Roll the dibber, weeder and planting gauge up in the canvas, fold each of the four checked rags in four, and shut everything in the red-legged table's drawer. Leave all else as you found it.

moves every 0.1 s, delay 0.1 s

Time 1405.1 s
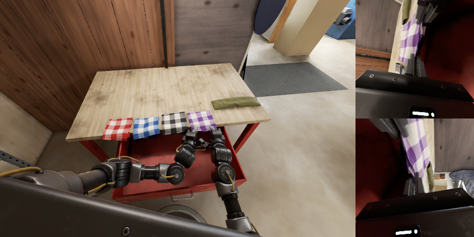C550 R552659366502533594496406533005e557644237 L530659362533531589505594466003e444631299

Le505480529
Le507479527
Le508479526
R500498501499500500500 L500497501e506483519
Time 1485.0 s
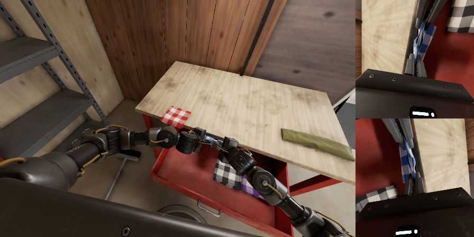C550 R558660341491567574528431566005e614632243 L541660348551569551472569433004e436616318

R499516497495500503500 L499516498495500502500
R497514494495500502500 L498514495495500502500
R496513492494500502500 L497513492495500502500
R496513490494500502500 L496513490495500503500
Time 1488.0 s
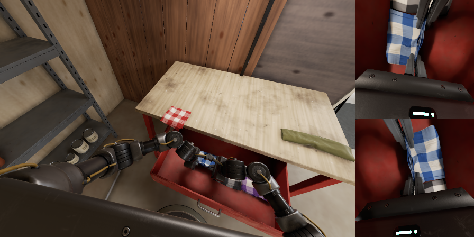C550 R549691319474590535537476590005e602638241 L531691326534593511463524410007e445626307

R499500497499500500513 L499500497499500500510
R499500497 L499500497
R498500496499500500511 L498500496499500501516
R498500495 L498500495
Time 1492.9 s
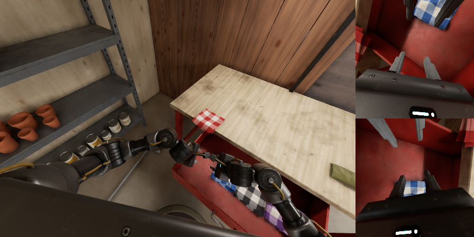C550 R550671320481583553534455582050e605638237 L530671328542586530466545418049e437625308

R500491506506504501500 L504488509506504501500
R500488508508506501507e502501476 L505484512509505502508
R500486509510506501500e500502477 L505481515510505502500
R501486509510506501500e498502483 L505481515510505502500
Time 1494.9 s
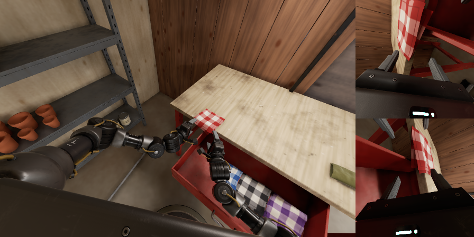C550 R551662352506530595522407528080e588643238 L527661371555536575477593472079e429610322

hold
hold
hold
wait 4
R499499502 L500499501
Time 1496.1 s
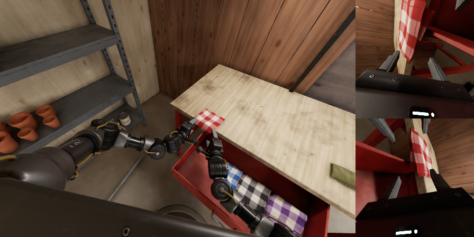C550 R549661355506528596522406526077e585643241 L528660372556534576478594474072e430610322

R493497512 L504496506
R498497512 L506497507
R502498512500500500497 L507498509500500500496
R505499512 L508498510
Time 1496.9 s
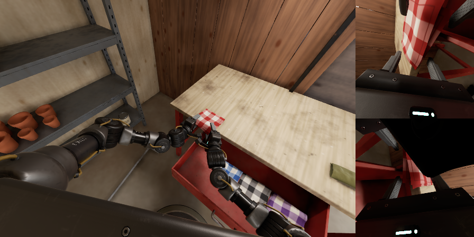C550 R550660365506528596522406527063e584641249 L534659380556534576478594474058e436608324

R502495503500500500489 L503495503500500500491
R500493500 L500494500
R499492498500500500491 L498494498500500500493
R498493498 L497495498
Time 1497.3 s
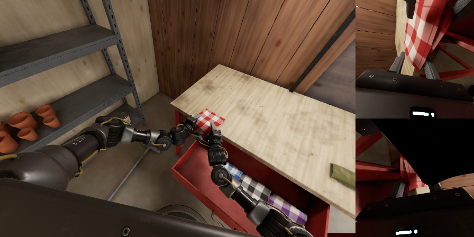C550 R550657366506529596522406527043e585641249 L534657380556534576478594474042e435608325

R498495498500500500497 L498496498
R498496498 L499497498
hold
hold
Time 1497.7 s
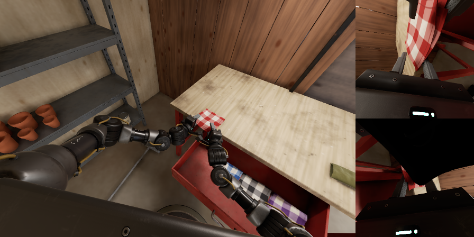C550 R550656365506529596522406527040e585641249 L534655379556534576478594474042e434607325

L500500499500500500497
Le501497502
hold
hold
L500500500
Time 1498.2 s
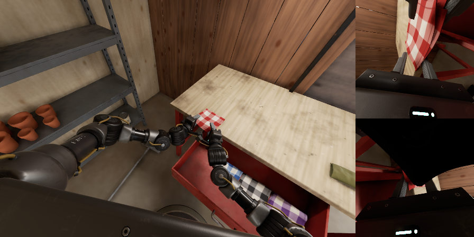C550 R550656365506529596522406527040e585641249 L534655379556534576478594474039e435606326

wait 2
R500500500500500500497
R499500500500500500491 L499501500500500500493
R499501499 L499502499
R499502499500500500494 L499502498500500500487
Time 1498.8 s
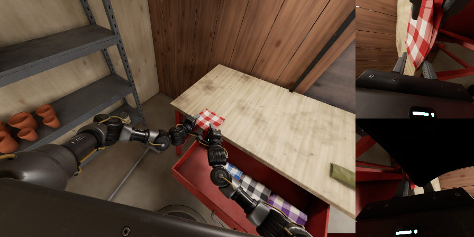C550 R549656365506529596522406527031e584641249 L533656379556534576478594474032e434607325

R500502499 L499502498
R499502499500500500494 L499502499500500500493
R499502499 L499502499
R499503499500500500493 L499502499500500500494
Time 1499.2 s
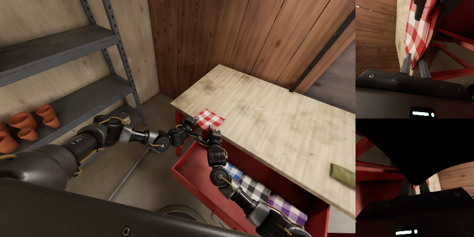C550 R549657364506529596522406527019e584641249 L533657379556534576478594474019e434607325

R499503499 L499502499
R499502498500500500496 L499503499500500500495
R500502498 L499503499
R500503499500500500495 L499502499500500500495
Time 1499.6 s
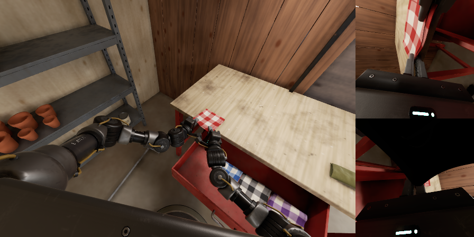C550 R549658364506529596522406527007e584642248 L533658378556534576478594474006e434608324

R499503499 L499501499
L499504499
R499505499
hold
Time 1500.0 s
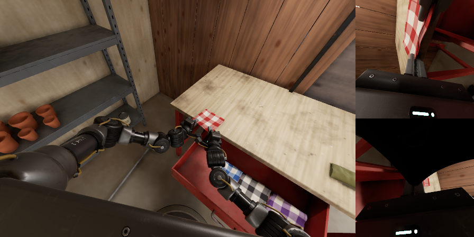C550 R549657364507527596522406525004e584642249 L533658378556533576479594474004e434608325

hold
hold
R499505499 L499503499
R499506499
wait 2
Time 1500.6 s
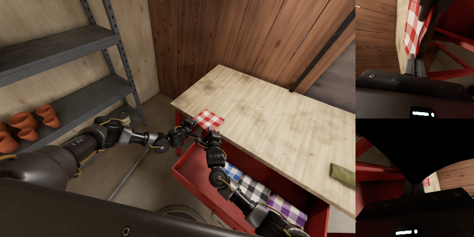C550 R549658364507527596521405525004e583642249 L532658378556533576479594475004e434608325

L500504500
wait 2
R500503499 L500501499
R501499498497500501500 L500497499498500501500
R502493498497500502500 L501491498497500502500
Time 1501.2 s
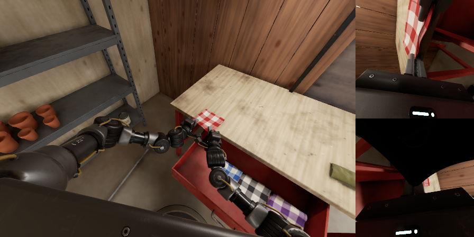C550 R549657364507528596522406526004e584642248 L533657378556534576479594474004e434608325

R503486498497500502500e508497503 L503484498497500502500
R504478497497500502500 L504477498498500502500
R505474496497500502500 L505474496498500502500
R507472496498500502500 L506472495497500503500
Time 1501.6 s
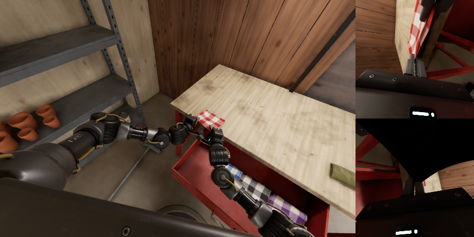C550 R550650362505532594525408530004e587641249 L534649377555538575476592470004e432604327

R509472495498500502500 L508472494497500503500
R510473492498500502500 L509473492497500502500e502487508
R510473490498500502500 L510474490498500502500e504489507
R511474489497500502500 L511475489498500502500e505492505
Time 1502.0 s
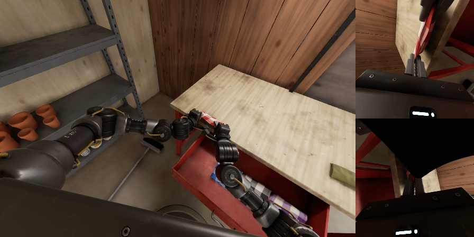C550 R554638359504535593527410533004e590640249 L537638373553543573473590467004e432598330

R511476488497500502500 L511476488498500502500
R510479487498501502500 L510478487497500502500
R509483486498501502500 L509482485497500502500
R507487483498500502500 L507487483498500502500
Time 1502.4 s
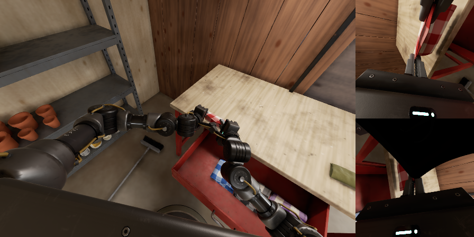C550 R558630354503539592530412536004e592640249 L542629368552547571470588464004e435598331

R505491481498500502500 L505492480498500502500
R504496479498500502500 L504496479498500502500
R504500478497501502500 L503499478497500502500
R503503480497501502500 L503503480497500502500
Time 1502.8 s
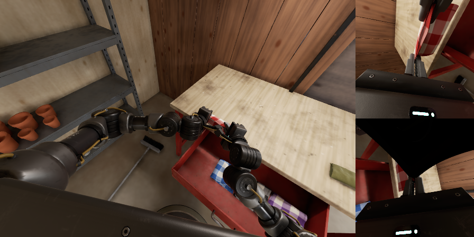C550 R560627346502542591532414539004e589642244 L543627359551550570468586461004e438603328

R503507482497500502500 L503507482497500502500
R503512487497500502500 L503511486497500503500
R503516491496500503500 L503516490496500503500
R502520495496500503500e531493496 L503522495496500503500
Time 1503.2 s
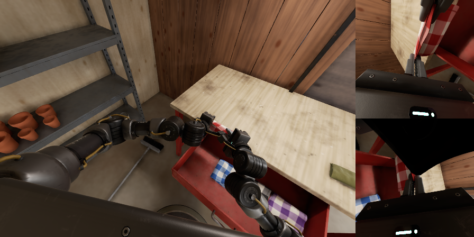C550 R561631340501546589535417543004e591642239 L545631353549555567465583457004e441609324

R502523497496500503500 L502524498496500503500
R502525499496500504500 L502526499496500504500
R502525500495500504500 L502525500496500504500
R502525500495499504500 L502525500495500504500
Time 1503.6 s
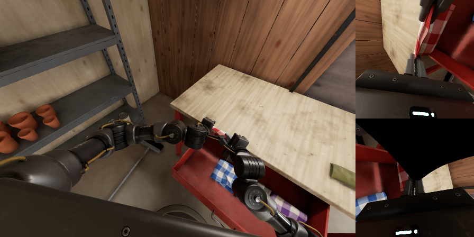C550 R562641339499551586539421547004e605637238 L546641353546561564461579453004e443612321

R503524501495499504500 L503524501495500503500
R503522502496500504500 L503522503496500503500
R503521504496500504500 L503521504496500504500
R503521504495500504500 L503520504495500504500
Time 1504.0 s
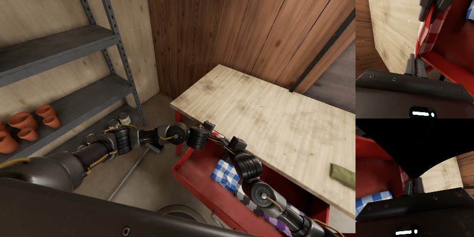C550 R563651340496556583543426552004e615633238 L547651354543567560457574448004e447616318

R504519504495499504500 L504520504495500504500
R503518503495499503500 L503519504496500504500
R502518501495500503500 L502518502496500504500
R499517498495500504500 L498516499496500503500
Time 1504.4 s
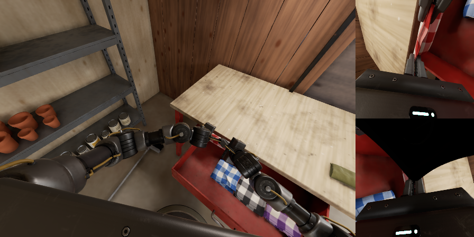C550 R565659342493561579546432557004e619630239 L548659356539573556453568443004e451618315

R496515496496500504500e503498500 L496514496496500503500
R495513494496500503500 L494513494496500503500
R494512492496500503500 L494513492496499504500
R493513491495500504500 L493514491495500504500
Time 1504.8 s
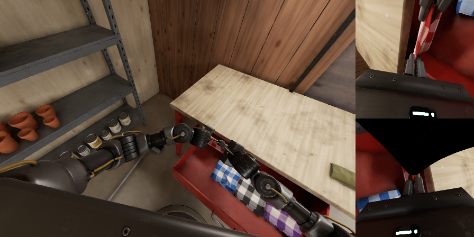C550 R563665340490565575550437560004e619630239 L546665353536578551450562440004e452621312

R492514490494500505500 L492513491494500505500
R492515490494500505500 L492514491494500505500
R492515490493500505500 L492515491494500506500
R492515491493500506500 L492516491493500506500
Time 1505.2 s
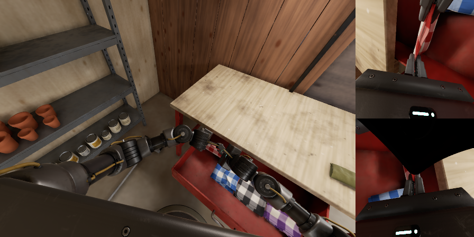C550 R560671336485570570554446565004e618631238 L543670350530584545446554435004e454624308

R492515491493500506500 L492516490493500506500
R492517490493500506500 L492516490493500506500
R491516489493500506500 L491516490493499506500
R491516489493500505500 L492516489493499506500
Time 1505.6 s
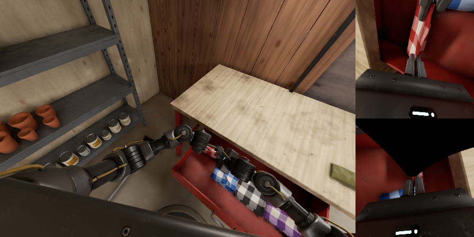C550 R557677332479575563558458570004e617632238 L540677345523591536442542430004e459627303

R491516489493500505500 L492515490494500505500
R492516490494500505500 L492515490494500505500
R492515490494500505500 L491515490494500505500
R492513490495500505500 L492513491495500505500
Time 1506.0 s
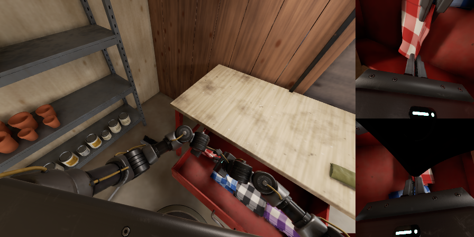C550 R553684327474579556560468573004e615633238 L537683341516595528440532427004e462629299

R492512491495500504500 L492513490495500504500
R493511491495500503500 L493512491495500504500
R493511491495500503500 L492511491495500504500
R494510492496499503500 L494509493496500503500
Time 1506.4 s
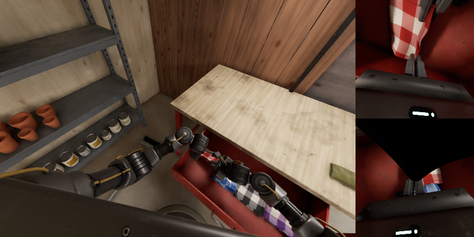C550 R550689324470581551562476575004e613634237 L533688338511597521438523425004e464630297

R495508494497500503500 L495508494497500503500
R496505496497500502500 L497505496
R498504497 L498503497499500501500
R499502499499500501500 L498502498
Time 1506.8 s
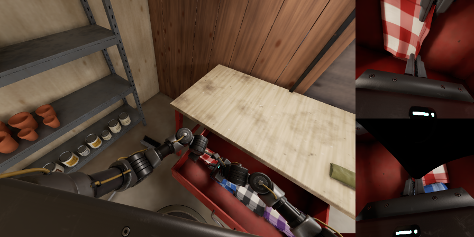C550 R549691322468582548563481576004e612634237 L532691336508598519438520424004e464630296

hold
L500500500
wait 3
R499499499
R499499498500500500510 L499500499500500500510
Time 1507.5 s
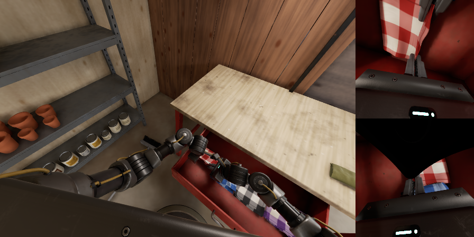C550 R548691322467581548563481576004e612634237 L532691336508598518438519424004e464630296

R498500497500500500505 L498500498500500500505
R498500497500500500509 L497500497500500500513
R497500497 L497499497
R497500497500500500511 L497499497500500500516
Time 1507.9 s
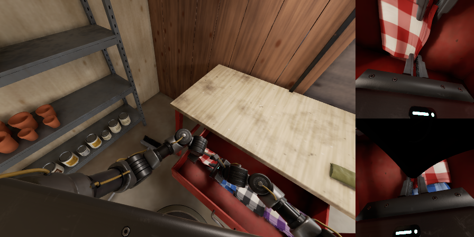C550 R547691321467581548563481576012e612634236 L531691334508598518438520424017e463631295

R497500497 L497500497
R497499496500500500506 L497500496499500500506
R497499496 L497500495
R496499495 L496499494
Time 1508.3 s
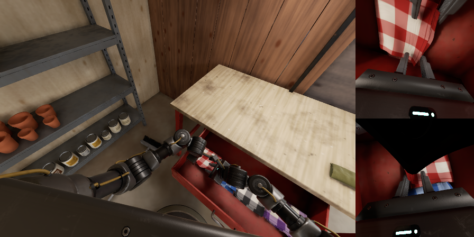C550 R546691319467582548563481576031e612635235 L530691333509598518438519424030e463632293

R495499494 L495499494e497503497
R493499493 L494499493
R493500492 L493500492
R493500491500500500503 L493500491500500500503
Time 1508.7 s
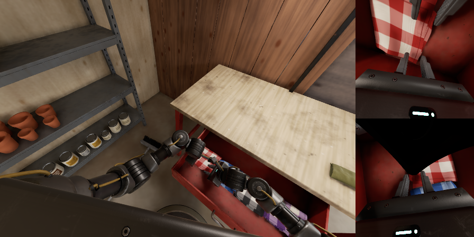C550 R544691316467582548563481576031e611635233 L527691330509598518438519424030e461634290

R493499491 L493499492
R493497492 L494497492500500500504e500508483
R494495493 L494495493e504508479
R496494495 L496495495e504507480
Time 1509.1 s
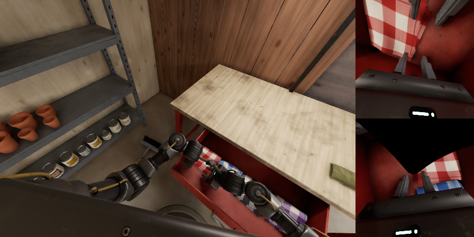C550 R541690313467581548563481576034e610636231 L525689327509598518438519424034e461637284

L498497498e500506484
Le497505487
Le495505489
Le495504490
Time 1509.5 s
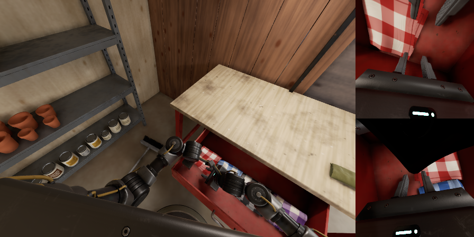C550 R541689312467581548563481576034e610636231 L524689326509598517438519424034e461639278

R500498500500500500503 L500497499
R500491500500500499500 L500491500501500500500e501503490
R501486500 L500487500e503503488
L500491500e501502491
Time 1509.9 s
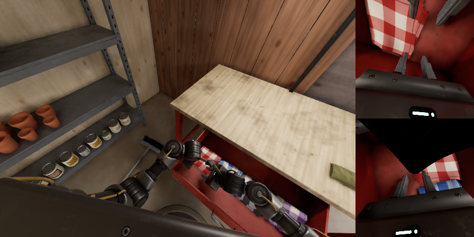C550 R541686312468582548562481576037e611636232 L524686326509598518438519424034e461640274

R500497500 L500496500e498501496
R500498500500500499503 L501498501501500500505e497501498
R504490503501500497500 L504490504502500498500e500501498
R508483506502501496500 L506483507502501496500e504500498
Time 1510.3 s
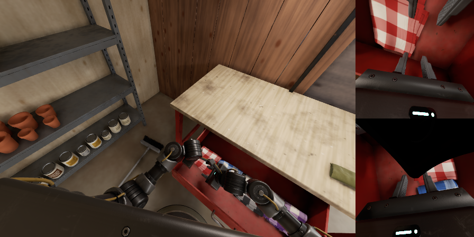C550 R542683313469582548562479576040e611635232 L525683327510598519438521424035e461641272

R507486505 L505486505e503499498
L502494502501500499500e499500499
R501499501500500499506 L501498501501500500506e496502500
R505491505501500496500 L505491506502500498500e499501501
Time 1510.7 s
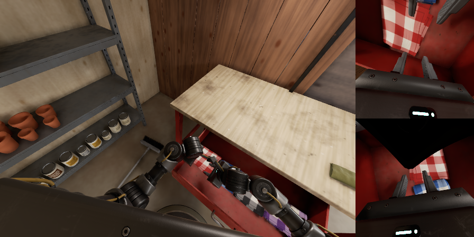C550 R543680314472582549562476575046e612635234 L526680328512597521438524425045e461641272

R512481510502501493500 L510482512503500495500e503498503
R512483509502501494500 L510483511503500495500e502498502
R506492504 L505492505e497500501
Le494502501
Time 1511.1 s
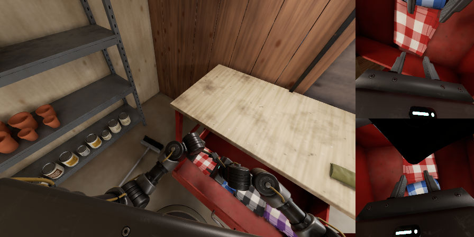C550 R547674317478583551561470574046e613634239 L529674332517596523439529426045e461640272

hold
Le495500502
hold
Le496499505
